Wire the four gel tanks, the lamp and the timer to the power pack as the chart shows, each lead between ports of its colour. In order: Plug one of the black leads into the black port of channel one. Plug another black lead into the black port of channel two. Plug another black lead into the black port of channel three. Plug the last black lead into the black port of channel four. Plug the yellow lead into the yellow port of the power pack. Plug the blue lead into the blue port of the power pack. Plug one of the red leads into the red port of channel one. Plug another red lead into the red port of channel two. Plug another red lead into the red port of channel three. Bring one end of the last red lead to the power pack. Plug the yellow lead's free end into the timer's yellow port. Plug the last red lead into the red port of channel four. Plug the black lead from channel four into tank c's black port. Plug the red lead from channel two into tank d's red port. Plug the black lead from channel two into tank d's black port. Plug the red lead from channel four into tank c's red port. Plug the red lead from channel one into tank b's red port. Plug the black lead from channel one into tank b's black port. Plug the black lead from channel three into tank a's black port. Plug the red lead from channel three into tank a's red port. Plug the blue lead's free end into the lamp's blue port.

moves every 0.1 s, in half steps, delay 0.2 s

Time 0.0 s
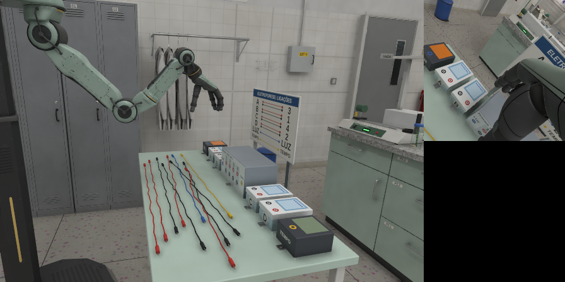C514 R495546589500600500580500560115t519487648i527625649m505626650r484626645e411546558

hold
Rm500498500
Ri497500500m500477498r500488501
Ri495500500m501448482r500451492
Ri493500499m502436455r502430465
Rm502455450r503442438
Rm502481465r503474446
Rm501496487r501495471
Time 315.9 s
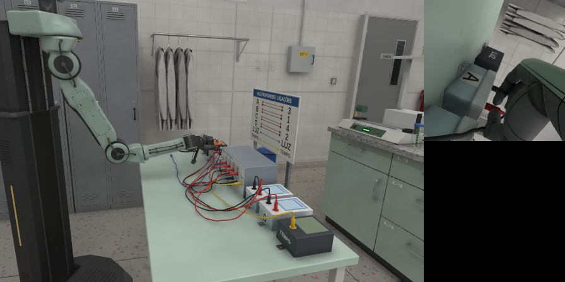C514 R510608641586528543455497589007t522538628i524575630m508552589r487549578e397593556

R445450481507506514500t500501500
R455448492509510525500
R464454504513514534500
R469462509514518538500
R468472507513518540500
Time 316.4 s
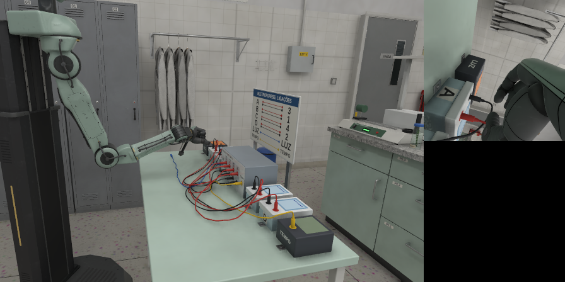C514 R497596637583541539465483592009t522536629i524576630m508552589r487548580e388597553

R466476506515520540500
R465480508515522542500
R463484508515522542500
R463486508515524542500
R463490510515524542500
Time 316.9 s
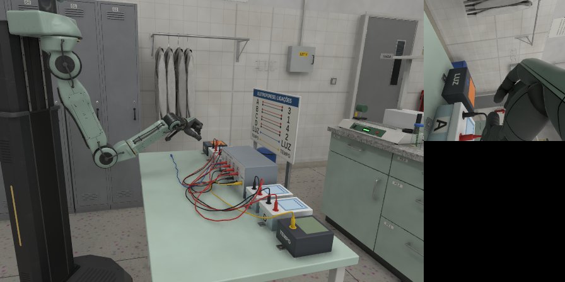C514 R487591639568567531495462592009t522537629i524576630m508552589r487548580e385597554

R461490509515526542500
R459492509514528544500
R459494509514530544500
R459498509514530544500
R458502511515530542500
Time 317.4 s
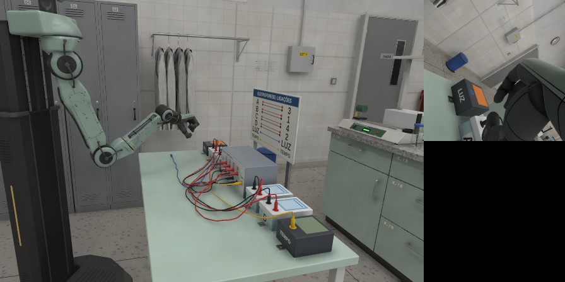C514 R476590641546585527532456584009t522537629i524576630m508552589r487548580e383598556

R459506509513532542500
R457516508511534542500
R457528508511534542500
R457548508511534542500
R457568508509534541500
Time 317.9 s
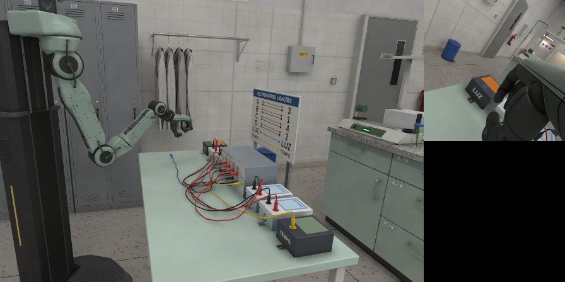C514 R462594644515594530575470559009t522537629i524576630m508552589r487548580e380598559

R460586505506530538500
R464592504503526531500
R473582502500520525500
R479564501500514518500
R488536499500508510500
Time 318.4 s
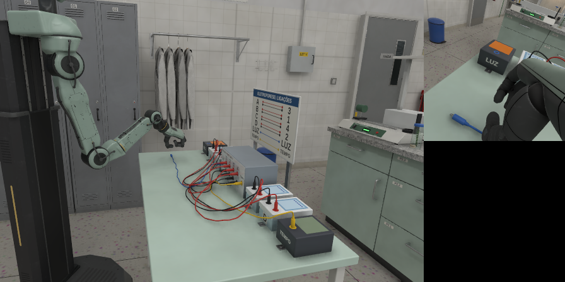C514 R451616645492594534594496535009t522537629i524576630m508552589r487548580e373600555

hold
hold
hold
R500500500
R498506508
R495514519500502500500
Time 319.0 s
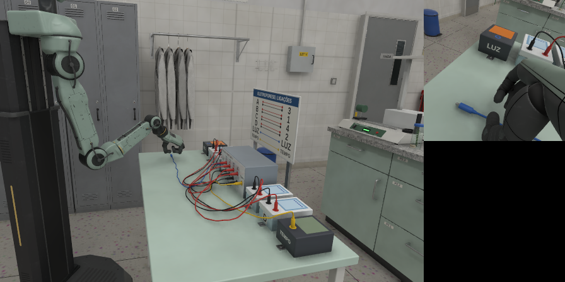C514 R449621645489593534595500531009t522537629i524576630m508552590r487548580e372600555

R491520531500504500500
R487524538500506500500
R486526536
R488526526500504498500
R494522517
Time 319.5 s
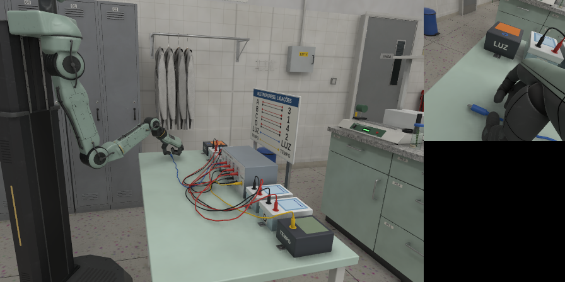C514 R446627654490593534596500528009t522537629i524576630m508552590r487548580e373600557

R496520509
R499514504
hold
R500504500
hold
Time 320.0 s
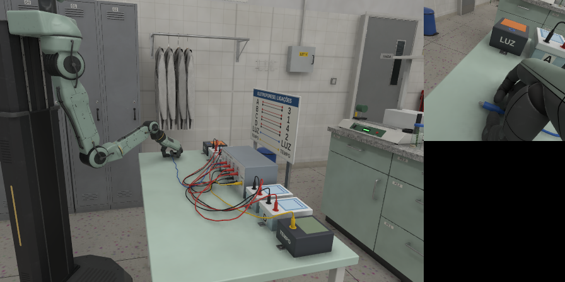C514 R445630656491593534596499527008t522537628i524576630m508552590r487548580e372600558

hold
Rt500502500i500497500
Rt500503500i500496500
Ri500496500
Rt500503500i501495500
Rt500502501
Ri501495501
Rt499503500i500495500
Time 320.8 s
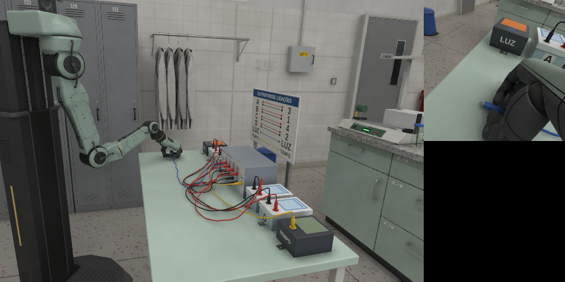C514 R445631656491593534596499527002t523540628i524571630m508552590r487548580e372600558

Rt500503500i500498500
Rt500501500i500499499
Rt500502499i500497498m500500497r500500497
Ri501497498m500499496r500500496
Rt500503499i501496498
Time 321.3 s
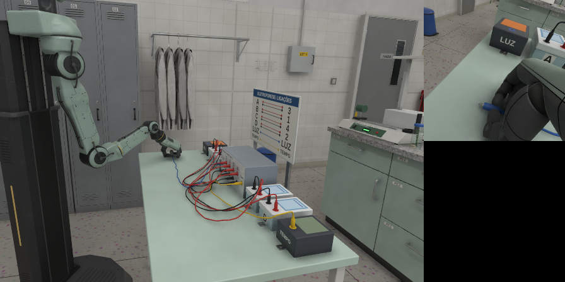C514 R445630656491593534596499527000t523541628i525568631m508552589r487548580e372600558

Rm500500496r500500496
Rm500500496
Rm500500496r500500497
R500492498t501507498i501493497m500500497r500501497
R500474498t501512495i502488494m500501497
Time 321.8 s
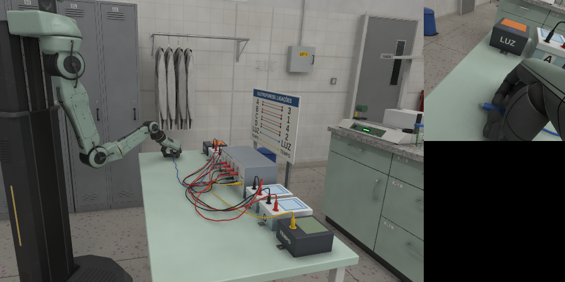C514 R445631656491593534596499527000t523541628i525567630m508552583r487548573e372600558

R503450503500498498500t501514494i502487493m500501497r500501498
R509430506499492494500t501509496i502492496m500501497r500501497
R519416508499486485500t501506497i501494497m500501497
R530408513497478477500r500501498
R537412519495472470500r500502499
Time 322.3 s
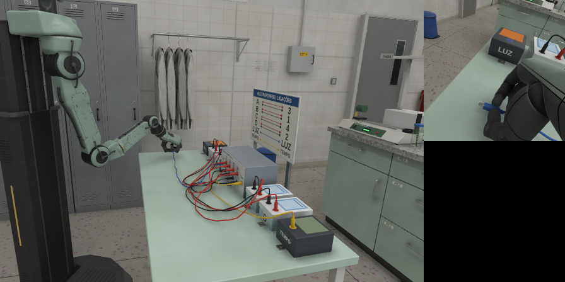C514 R447618657493594534595496531000t522542628i525566631m508553578r487550569e375598561

R541424520494468466500
R541442518492466463500t501508496i502493496
R543456518492466463500t501510495i502491494
R543470518490468463500t501512495i502490494
R542480516488468462500t502513494i502488493
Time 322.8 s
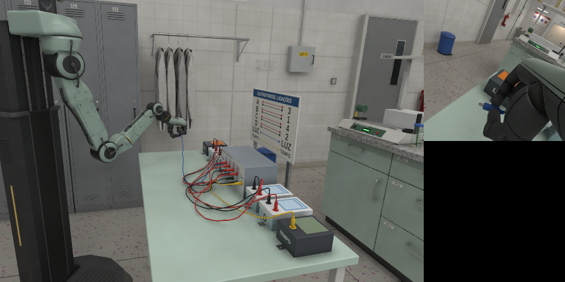C514 R458597662514595529577471557000t522542628i525566631m508554576r487552568e383595568

R539488517488468462500t502514493i503487492
R541492518489468460500t502515492i502486491
R541496518489470460500
R539498517489470460500
R539500517489470460500
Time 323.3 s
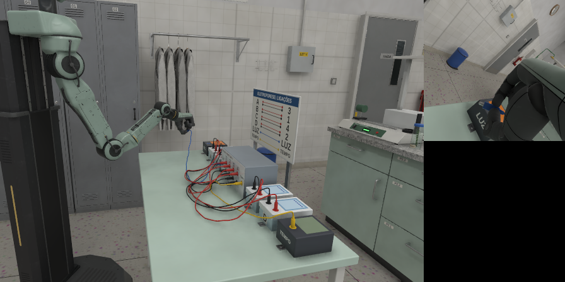C514 R471593667539588526541458581000t523543628i525566630m508554576r487552568e388593570

R539502517487472460500
R539502517487474458500
R539502517487474458500
R537504517487474458500
R537506517487476458500
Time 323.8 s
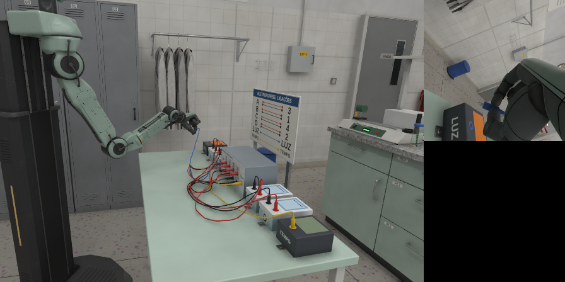C514 R484592672563571530501461592000t523543628i526566631m508554576r487552568e393591571

R537508519487478458500
R535510518487480460500
R533512516487480460500
R533512516487482460500t501512494i501488493m500501499
R529518515486484464500t501511494i501489494r500500499
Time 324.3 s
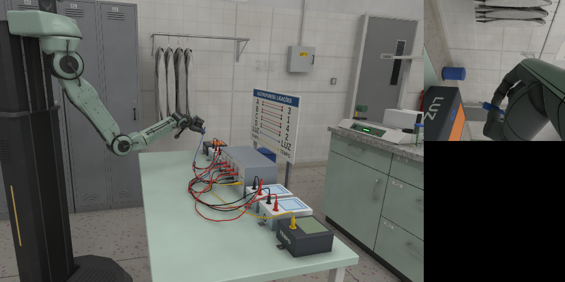C514 R495594677580547538468479593000t523543628i526566631m508554576r487552568e398588573

R520528511489490475500t501510495i502491495
R511534505495494487500t500509496
R504520501497496493500t500507497i501492496
R500504500
Rt500508497
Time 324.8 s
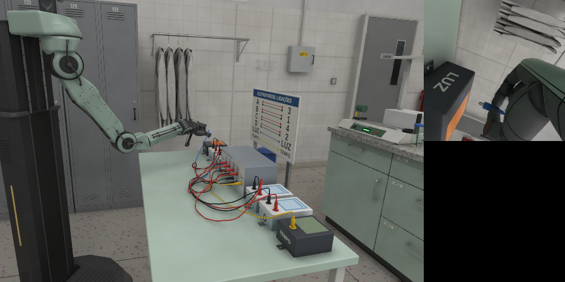C514 R501599681585530543456496590000t523542628i525566631m508555575r487552567e401586575

hold
R500504500
R498514500499502504500
R498524500496502507500
R498522500
